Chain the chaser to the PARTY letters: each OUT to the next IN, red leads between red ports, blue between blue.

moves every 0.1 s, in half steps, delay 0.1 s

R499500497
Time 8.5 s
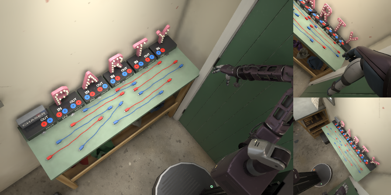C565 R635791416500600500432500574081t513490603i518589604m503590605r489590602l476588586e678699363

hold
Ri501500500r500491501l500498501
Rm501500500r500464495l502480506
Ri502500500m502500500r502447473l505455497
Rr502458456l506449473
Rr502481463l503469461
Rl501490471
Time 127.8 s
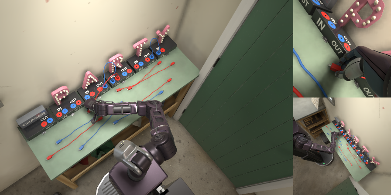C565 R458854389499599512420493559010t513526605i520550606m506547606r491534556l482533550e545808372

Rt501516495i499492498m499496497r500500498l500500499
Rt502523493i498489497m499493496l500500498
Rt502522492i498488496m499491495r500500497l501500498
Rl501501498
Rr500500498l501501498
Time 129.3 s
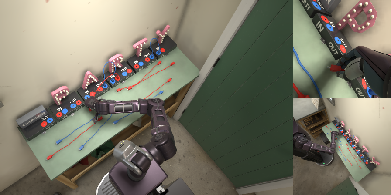C565 R461846390502598519414492551006t510529605i521547606m505546605r492535548l482535543e549803376

R534476505527468488500
R536484506528468490500
R536488506528470492500
R534490505527470494500e546474509
R532490506528470497500
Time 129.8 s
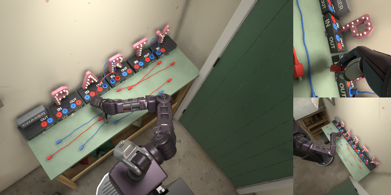C565 R470841393502591542404491525006t510529605i521547606m505546605r492535547l482535543e559797378

R528490509528470497500
R528492511530470499500
R525494513529470501500
R523494514528470503500
R520492515528470503500
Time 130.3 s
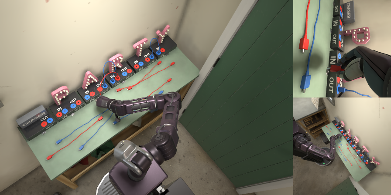C565 R476839396489578562401489497006t510529605i521547606m505546605r492535547l482535543e570792378

R515494518528470505500
R513494519527470507500
R510494522528470509500
R506496525528470511500
R498498531527470513500
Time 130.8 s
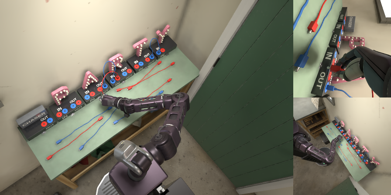C565 R479837402468560573406487469006t510529605i521547606m505546605r492535547l482535543e578791375

R493500535527470513500
R484502543525470514500
R475506551523472514500
R470512553519476513500
R468512546513484511500
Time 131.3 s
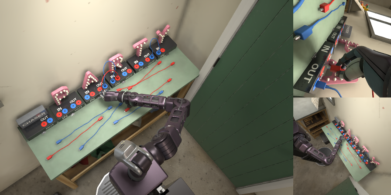C565 R475837412444540573418486444006t510529605i521547606m505546605r492535547l482535543e575802369

R475510532508490507500
R484502516
hold
hold
hold
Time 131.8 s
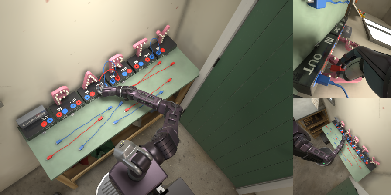C565 R471839418438534571422486439006t510529605i521547606m505546605r492535547l482535543e570807368

R499500497490500505500
R498502499482500511500
R497504501477500513500
R497504501477500511500
R497504501485500508500
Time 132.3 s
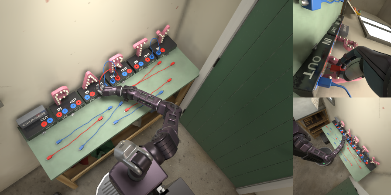C565 R471839419436538567424474441006t510529605i521547606m505546605r492535547l482535543e568809367

R498508499492500504500
R499510497
R501514498500502500500
R501516498500508500500
R501520498500514500500
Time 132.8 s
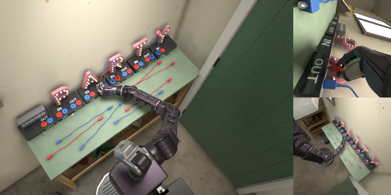C565 R471841419435539565424469443006t509529604i521547606m505546606r492535547l482535543e567811366

R501524498501516498500
R500528500501518498500
hold
R502518501
hold
